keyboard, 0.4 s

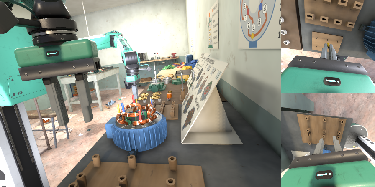R -126 89 264, 1 100 0, -100 1 -4, 32. L -55 222 864, 0 100 -1, -23 -1 -97, 7. Base. Camera 1122, -3 23 97, 99 13 0

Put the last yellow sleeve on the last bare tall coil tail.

R> s1 L> d18 r53 s73 x7
